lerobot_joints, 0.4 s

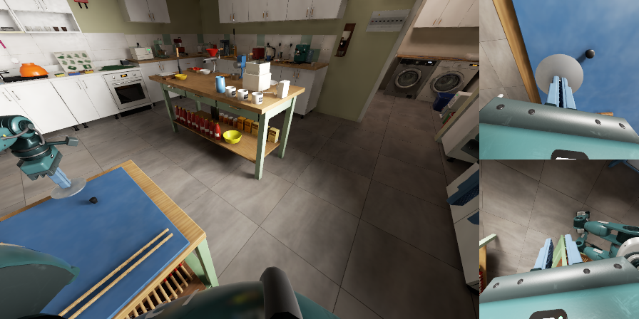R joints 0 134 10 121 -47 76 113, 331 -317 1092, -1 0 -100, -99 -11 1, 25. L joints 46 82 -42 62 -98 91 -72, 371 670 908, -1 1 -100, -75 -66 0, 3. Torso joints 370. Base. Head 11 39. Camera 114 16 1310, 77 15 -62, 19 -98 0
{"right_j1.pos": -0.3, "right_j2.pos": 133.6, "right_j3.pos": 10.2, "right_j4.pos": 121.1, "right_j5.pos": -46.8, "right_j6.pos": 76.0, "right_j7.pos": 113.1, "right_grip.pos": 22, "left_j1.pos": 45.9, "left_j2.pos": 81.6, "left_j3.pos": -42.3, "left_j4.pos": 61.6, "left_j5.pos": -97.9, "left_j6.pos": 90.8, "left_j7.pos": -71.5, "left_grip.pos": 3, "t1.pos": 370.4, "forward.pos": 0.0, "left.pos": 0.0, "turn_left.pos": 0.0, "pan.pos": 10.8, "tilt.pos": 38.5}

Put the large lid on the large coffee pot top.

{"right_j1.pos": -0.3, "right_j2.pos": 133.6, "right_j3.pos": 10.2, "right_j4.pos": 121.1, "right_j5.pos": -46.8, "right_j6.pos": 76.0, "right_j7.pos": 113.1, "right_grip.pos": 22, "left_j1.pos": 42.9, "left_j2.pos": 102.0, "left_j3.pos": -45.9, "left_j4.pos": 71.7, "left_j5.pos": -81.4, "left_j6.pos": 91.1, "left_j7.pos": -76.4, "left_grip.pos": 0, "t1.pos": 370.4, "forward.pos": -0.1, "left.pos": 0.1, "turn_left.pos": 0.0, "pan.pos": 10.8, "tilt.pos": 38.5}
